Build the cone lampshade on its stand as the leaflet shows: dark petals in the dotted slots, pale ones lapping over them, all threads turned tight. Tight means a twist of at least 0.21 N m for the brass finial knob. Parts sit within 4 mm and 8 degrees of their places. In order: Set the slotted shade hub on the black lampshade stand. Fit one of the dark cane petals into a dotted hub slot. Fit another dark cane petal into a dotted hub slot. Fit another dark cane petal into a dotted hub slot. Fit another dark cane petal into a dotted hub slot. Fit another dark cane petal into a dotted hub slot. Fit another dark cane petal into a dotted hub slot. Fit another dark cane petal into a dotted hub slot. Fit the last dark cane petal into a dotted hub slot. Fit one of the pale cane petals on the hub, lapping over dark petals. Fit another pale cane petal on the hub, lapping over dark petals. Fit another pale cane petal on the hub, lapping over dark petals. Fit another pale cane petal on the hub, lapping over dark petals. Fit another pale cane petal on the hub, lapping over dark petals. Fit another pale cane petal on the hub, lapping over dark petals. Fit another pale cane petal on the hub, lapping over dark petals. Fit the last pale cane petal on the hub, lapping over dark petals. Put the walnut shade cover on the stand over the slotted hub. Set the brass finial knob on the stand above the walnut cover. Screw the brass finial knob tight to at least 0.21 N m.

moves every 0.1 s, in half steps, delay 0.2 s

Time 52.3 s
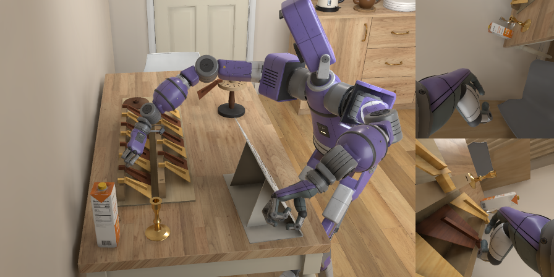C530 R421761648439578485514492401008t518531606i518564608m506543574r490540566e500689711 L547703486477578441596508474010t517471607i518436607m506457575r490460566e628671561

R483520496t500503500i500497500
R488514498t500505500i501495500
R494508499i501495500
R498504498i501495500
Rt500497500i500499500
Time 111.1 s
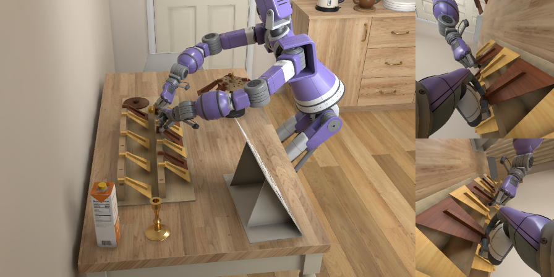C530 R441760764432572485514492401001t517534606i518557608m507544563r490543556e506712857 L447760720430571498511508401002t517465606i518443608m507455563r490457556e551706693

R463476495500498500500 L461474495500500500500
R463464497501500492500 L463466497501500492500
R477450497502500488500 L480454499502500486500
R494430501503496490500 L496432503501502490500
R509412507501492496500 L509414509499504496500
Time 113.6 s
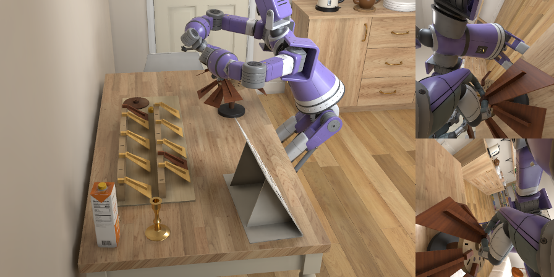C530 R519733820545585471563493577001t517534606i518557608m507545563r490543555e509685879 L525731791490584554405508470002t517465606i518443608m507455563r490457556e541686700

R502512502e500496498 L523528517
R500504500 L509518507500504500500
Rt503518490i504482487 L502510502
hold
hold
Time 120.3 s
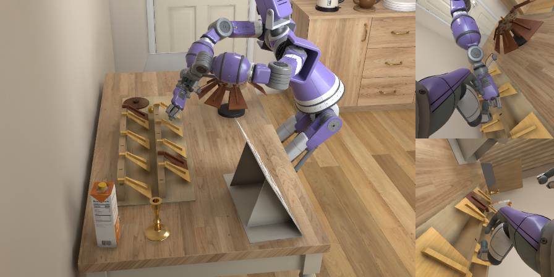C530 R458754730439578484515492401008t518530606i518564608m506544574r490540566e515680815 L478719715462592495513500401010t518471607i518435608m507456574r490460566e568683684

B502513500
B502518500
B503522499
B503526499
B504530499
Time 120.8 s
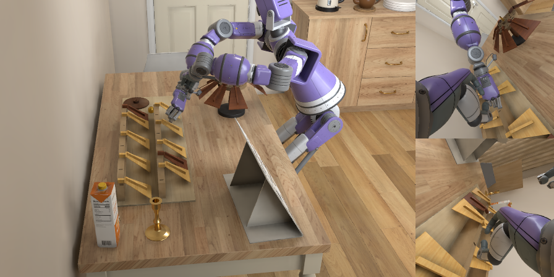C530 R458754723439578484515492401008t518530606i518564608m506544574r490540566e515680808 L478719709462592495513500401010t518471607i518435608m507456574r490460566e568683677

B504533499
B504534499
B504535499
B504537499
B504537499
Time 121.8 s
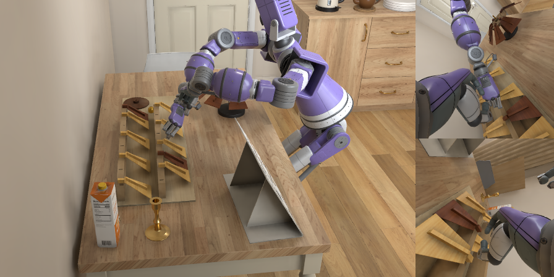C530 R457754688439578485514492401008t518530606i518564608m506544574r490540566e515680771 L477719673461592495512500401010t518471607i518435608m507456574r490460566e567683640

B502521500
L500500502 B502517500
B502511500
B501506499
hold
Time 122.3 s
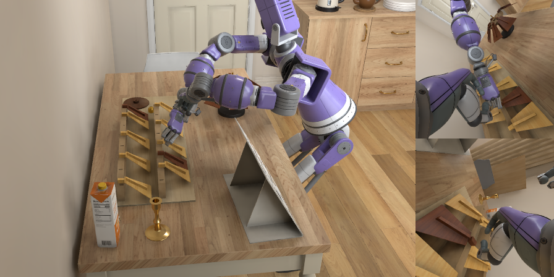C530 R457754676439578485514492401008t518530606i518564608m506544574r490540566e515680760 L478719661461592496512500401010t518471607i518435608m507456574r490460566e567683629

hold
hold
hold
R500520500
R500538502
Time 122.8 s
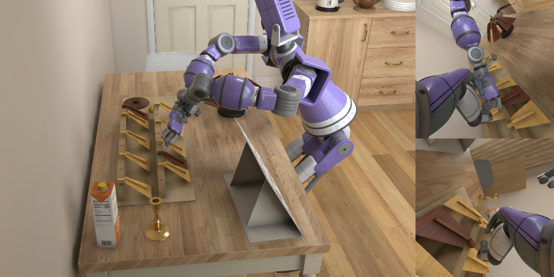C530 R457754676439578485514492401008t518530606i518564608m506544574r490540566e515680760 L477719661461592496512500401010t518471607i518435608m507456574r490460566e567683629

R498534502
R498520500
hold
R500502500
hold
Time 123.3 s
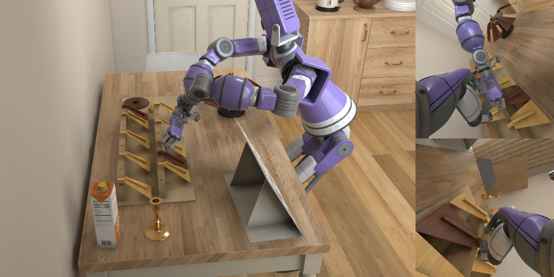C530 R457760676439578485514492401008t518530606i518564608m506544574r490540566e515685760 L477719661461592496512500401010t518471607i518435608m507456574r490460566e567683629

hold
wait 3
R492510497502502498500
R483520496
R481522497
R483520496t500502501i500497500
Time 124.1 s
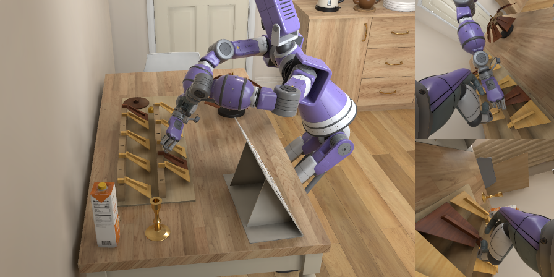C530 R455763675439578486513492401008t518530606i518564608m506544574r490540566e515689759 L478719661461592496512500401010t518471607i518435608m507456574r490460566e567683629

R490516497t500505501i500495500
R494508499i500494500
Rt500503500i501494500
R500502500t500497499i501497499
Rt500504496i501494496m500500499r500500499
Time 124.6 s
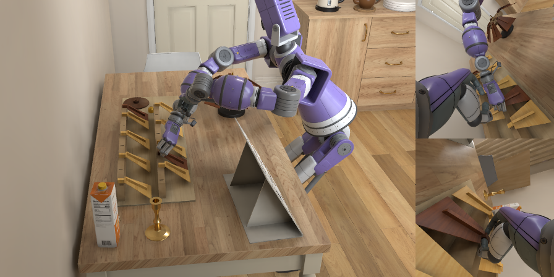C530 R452766675439578486513492401002t518534607i518558609m506544574r490540566e515695758 L477719661461592496512500401010t518471607i518435608m507456574r490460566e567683629

Rt501512493i502489492m500500497r500500497
R500500500t502518490i503485490
Rm500500497r500500497
Rt502518490i504483489m500500497r500500497e495508507
Rm500500497
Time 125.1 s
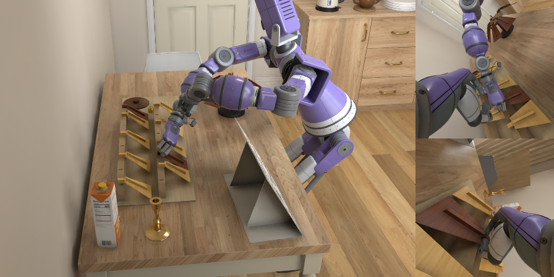C530 R452766675439578486513492401001t518534606i519557608m506544571r490540562e515695758 L477719661461592496512500401010t518471607i518435608m507456574r490460566e567683629

Rm500500497r500501497
Re495510509
Rm500500497r500501497
Re495512509
Rm500500497r500501498e493518511
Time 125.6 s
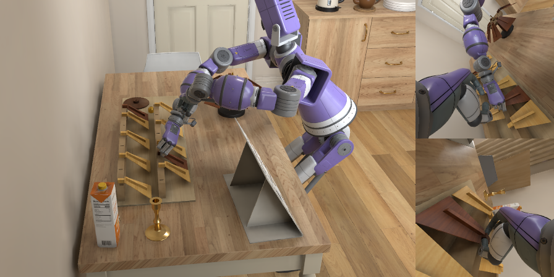C530 R452766675439578486513492401001t518534606i518557608m506544567r490541558e514697760 L477719661461592496512500401010t518471607i518435608m507456574r490460566e567683629

hold
Re495518511
Rm500501499r500501499e494526515
Re494532515
Re498532512
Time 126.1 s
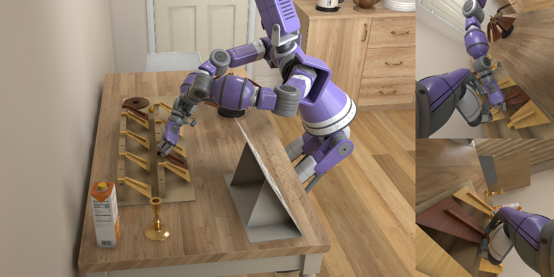C530 R452766675440578486513492401001t518534606i518557608m506544563r490543556e513702764 L477719661461592496512500401010t518471607i518435608m507456574r490460566e567683629

Re500532512
Re501536510
Re505538507
Re507538505
R498496500500500502500 L491490491500496502500t500498499i500501499
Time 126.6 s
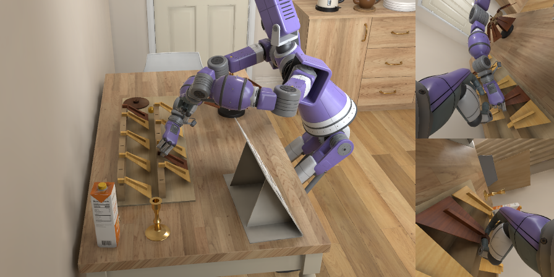C530 R452766675439578486513492401001t518534606i518557608m506545563r490543555e513711767 L477719661461592496512500401010t518471607i518435608m507456574r490460566e567682629

R500488500499500506500e497508510 L475472477501488506500t500496498i500504498m500500498r500500498
R502478500499500510500e494502517 L452472458502476512500t500499500i500501500m499500500r501500500
R504476501498500514500 L431496439500466516500t500498500i500502500m500500499r500500499
R502478500498500514500 L421518424499460518500t500502501i500499501m500500501r500500501
R502482498498500514500 L418524421497458521500m500500501
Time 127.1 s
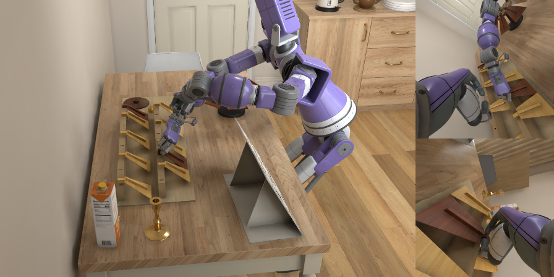C530 R452762675434574486513493401001t518534606i518557608m506545563r490543555e512714770 L468715652456589490528503404006t518468606i518437607m506457573r490460565e565682630

R490482497499500510500 L422522418497458521500
R471480496 L426522419495460521500
R461470495499500496500 L437522428494464517500
R471460496500500488500 L454522444494472513500
R492442503500496488500 L471518464495482509500
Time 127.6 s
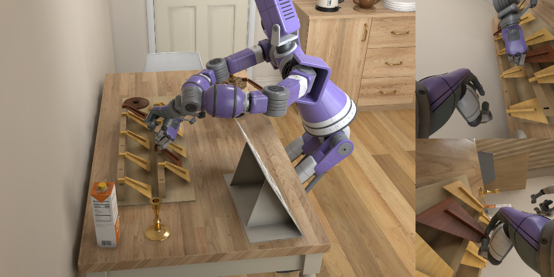C530 R447756674430570485513493401001t518534606i518557608m506545563r490543555e512711769 L447721630449581470559508420009t517470606i518437607m506457574r490460566e557685633

R514426512501490492500
R538420529501482496500e469456567
R569422547501468494500e467462599
R587432561501460494500e475476609
R592434566501456494500e484482601 L498500500
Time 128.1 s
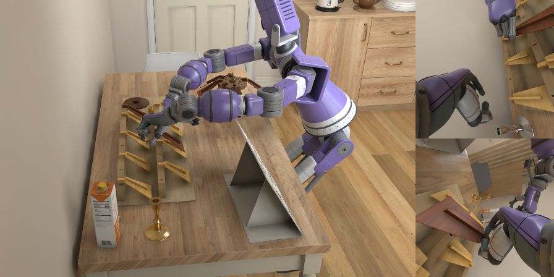C530 R454737679438575477527492404001t518534606i518557608m506545563r490543555e507701780 L444723625449578464565508425009t517470606i518437607m506457574r490460566e555686634

R592438568501456492500
R590440568503456492500
R591440570503458494500
R586444569503460494500
R578452564503462494500
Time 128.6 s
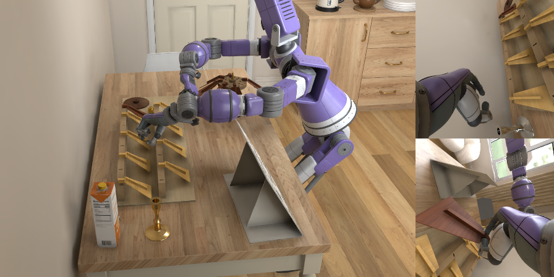C530 R479720697455578456561491421001t518534606i518557608m506545563r490543555e505697804 L444723625449578464565508425009t517470606i518437607m506457574r490460566e555686634

R560468550503470495500
R539482535503480495500
R518494516
hold
hold
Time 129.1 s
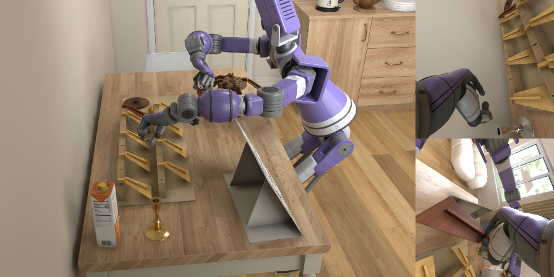C530 R494712708468580449577491437001t518534606i518557608m506545563r490543555e506696813 L444723625449578464565508425009t517470606i518437607m506457574r490460566e555686634

hold
B500498497
B501494489
B501489478
B501483465
B502477455
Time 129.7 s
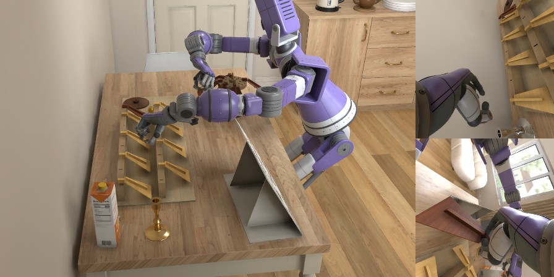C530 R493712712468580450576491435001t518534606i518557608m506545563r490543555e508696818 L441723630448578465564509423009t517470606i518437607m506457574r490460566e550686638

B502472447
B502468439
B502467435
B502465431
B502465431
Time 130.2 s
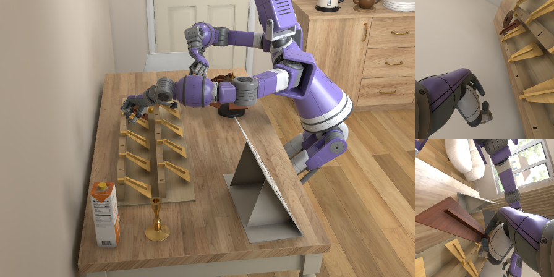C530 R485712749459580457562490422001t518534606i518557608m506545563r490543555e522696853 L418723679442578476548508412009t517470606i518437607m506457574r490460566e526686668

B501465432
B501467436
B502471442
B502475449
Rt503517490i504482487 B502479458
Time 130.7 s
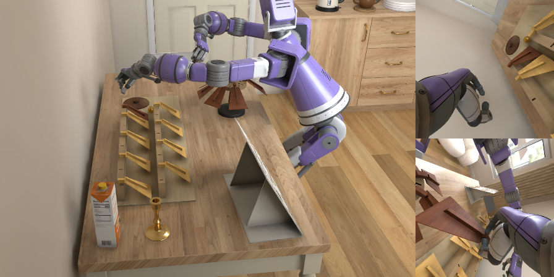C530 R486712795450580468542490410001t518534606i518557608m506545563r490543555e542697883 L405723742438578490526508404009t517470606i518437607m506457574r490460566e509686702

B501484470
B501490480
hold
hold
hold
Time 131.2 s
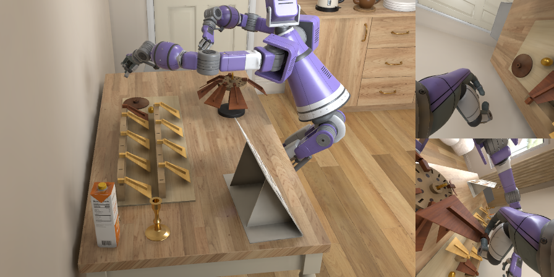C530 R492712823446580475529490405002t519534606i519556608m506545563r490543555e560697902 L404722782437578499512508401009t517470606i518437607m506457574r490460566e501686727

hold
hold
hold
hold
R528492500500490498500 L502514502
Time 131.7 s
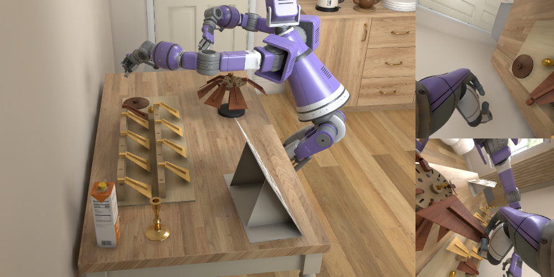C530 R491712822446580475529490405002t519534606i519556608m506545563r490543555e560696902 L404723781437578499512508401009t517470606i518437607m506457574r490460566e501686727

R561488500502478498500 L505532503
R587512502501466496500 L506568503
R603544502501460494500 L506602503
R611560503501458494500 L505622505500502500500
R612562507503458494500 L505616505
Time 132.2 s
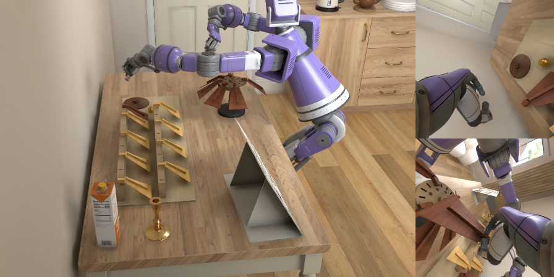C530 R506714822453582467545490411002t519534606i519556608m506545563r490543555e565701906 L405733782437578499512508401009t517470606i518437607m506457574r490460566e501692726

R610562509503458494500 L500594502
R604562510503460494500 L496568501
R582560507503468495500 L494542501
R555556504501478496500 L496524501
R527540502500488498500 L498508500
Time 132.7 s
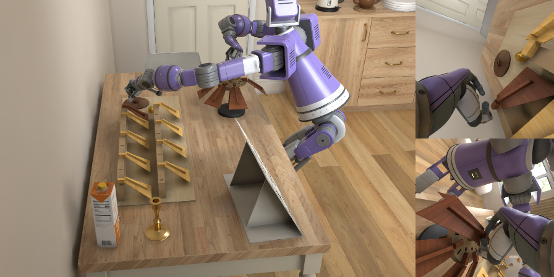C530 R535730823471584455574490433002t519534606i519556608m506545563r490543555e575711911 L405758782437578499511508401009t517470606i518437607m506457574r490460566e500704730

R512526500500494498500
hold
R500504500 L500500500
hold
hold
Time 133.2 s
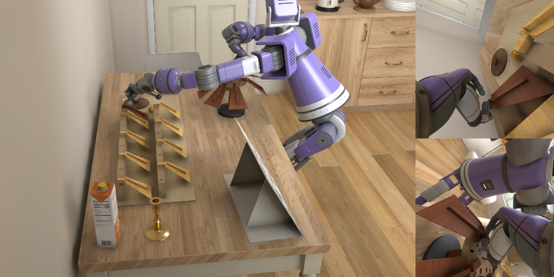C530 R541738823476585453579489439002t519534606i519556608m506545563r490543555e577715912 L404760783437578499511508401009t517470606i518437607m506457574r490460566e500704730

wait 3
R500500500507494507500 L490512499
R500500500512488514500 L480522499
R500500498512488514500 L478526501
R500500500510492511500 L484520500t500497500i500502500
R502502500 L490516499t500495500i500505500
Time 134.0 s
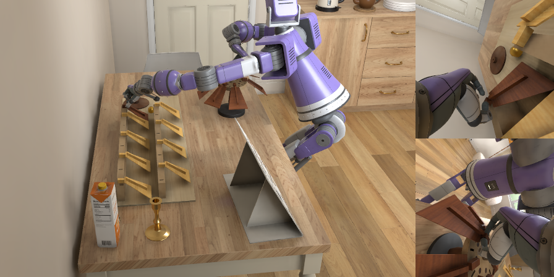C530 R540738823472586457583499444002t519534606i519556608m506545563r490543555e575712911 L401764783437578500511508401009t517470606i518437607m506457574r490460566e498708735

R502504500 L494508499500500500500
R500506500 Lt500497500i500505500
R500508500 Lt500503500i501505500
R500510500 Lt500500499i500502499
R500510500 Lt501492495i501507495m500500498r500499498
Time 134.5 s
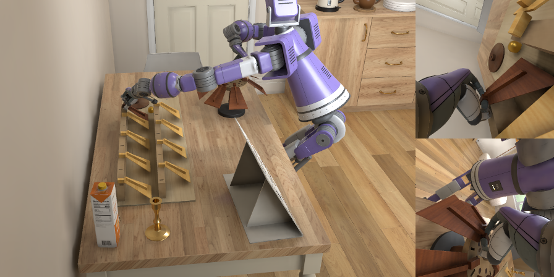C530 R540739823470586458584502446002t519534606i519556608m506545563r490543555e575712911 L400766783438578500511508401003t517467607i518442608m506457574r490460566e498710739

R500510500 Lt502484491i503512491m500500497r500500497
R500508500 Lt502483490i503514490m500500497r500500497
R500506502 Lt502482490i503516490m500500497r500500497
Lm500500497r500500497
Li503517490m500500497r500500497
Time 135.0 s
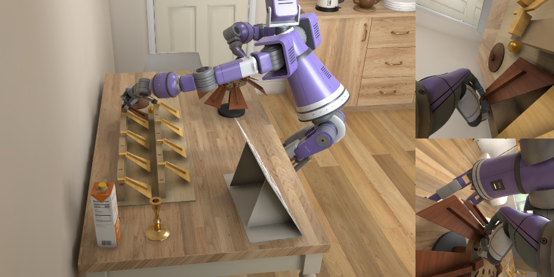C530 R540741823471586458584502446002t519534607i519556608m506545563r490543555e575714910 L399766782437578500511508401001t518466606i519443607m506456570r490460562e498710739

R500500500 Lm500500497r500499497
L500502500
R500504502498498502500 Li503517489m500500497r500499498
R500510502495498505500t501518490
R500512502 Lm500499497r500499498
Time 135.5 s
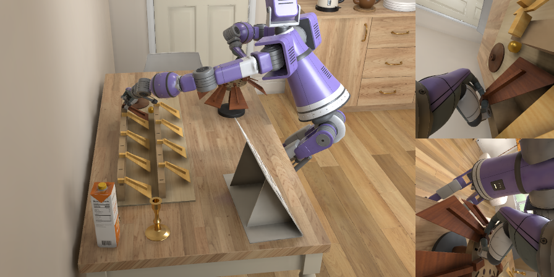C530 R540742824470585457584503446002t519534607i519556608m506545563r490543555e576714911 L400766782437578500511508401001t518466606i519443608m506456566r490458558e498710739

R500512502
hold
hold
hold
R500500500t500509496i502490494 L500492500501500504500
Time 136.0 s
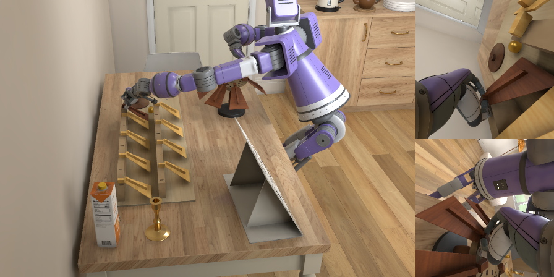C530 R540744824469584456584503446002t519534607i519556608m506545563r490543555e577716911 L399766783437578500511508401001t518466606i519443608m506455563r490457556e498710739

R500498500t500499500i500499500 L502482502499500508500
Ri500501500 L502474500498500512500
Rt500498500i499502500 L504474499498500514500
Rt500498500i499502500 L502480502498500514500
Rt500497501i499503500 L498484500500500512500
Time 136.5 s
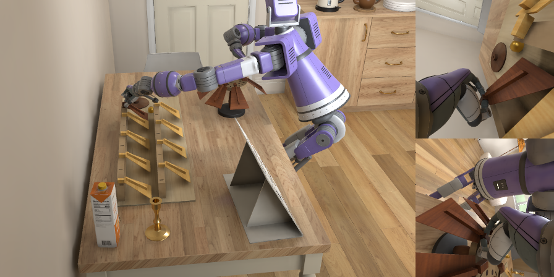C530 R541744824469584456584503446004t519532607i519558608m506545563r490543555e577716911 L400761783431573499510508401001t518466606i519443608m506455563r490457556e499708733

Rt499495500i499506499m500499504r500498504 L477482497
R502496502t499498499m500499506r500497506 L461476495
R505488507t499500499m500500506r500498508 L465466499501500492500
R504476512i500501500m500500506 L482452499502500486500
R492454517500506500500m500500505r500500504 L502432502500504488500
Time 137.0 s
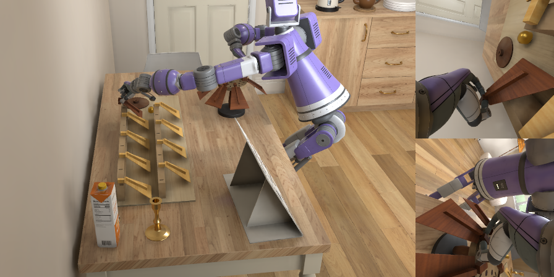C530 R541743824469584456584503446010t518528606i518564607m506544568r490540561e578715912 L394755782429570499510508401001t518466606i519443608m506455563r490457556e497707738

R473438526500514500500m500500502 L525418505499508492500
R441454543498526500500m500500502 L554412511499516490500
R413480559498538502500t500503500i500497500r500500501 L577410516498522486500
R398502565498546502500t500503499i500498499 L589414518496526484500
R394514563498548502500t500508497i501493497m500500498r500500498e507494505 L591418518494528483500
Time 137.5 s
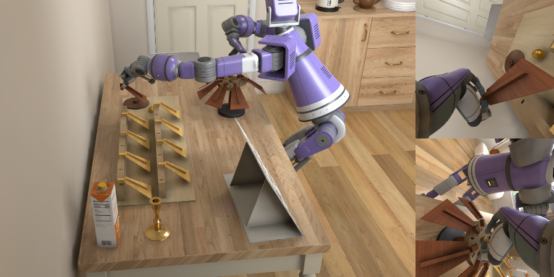C530 R529732834461584462573502432009t518530606i518564608m506544574r490540566e579709914 L404734784437577505500507400001t518466606i519443608m506455563r490457556e499694730

R390516554498550502500t499500500i500499500m500500501r501500500 L591418516494528483500
R386512548499554504500t500504499i501495499m500500499r500500499 L595416515494528483500
R384508534499556506500t500498502i500502502m500500502r500500501 L595418515494528485500e517464479
R378510525499558506500m500500501 L595418513494528485500e514464486
R376520509501562504500i499503501 L592418511492528485500e513464492
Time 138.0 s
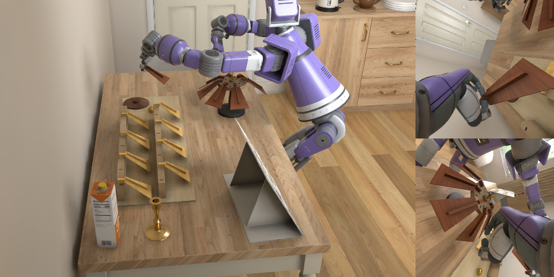C530 R499735849446582482533502406001t518535605i519559607m506543573r490540565e576708913 L429712789451586514476503403001t518466606i519443608m506455563r490457556e505683721

R380530493501562504500 L588424510492526485500
R386542478501560506500 L574440508492522487500
R395550468501558508500 L555458506495518491500t503482490i503517488r500499500
R417548471501546506500 L529480504497512494500
R444540477501532504500 L510494501
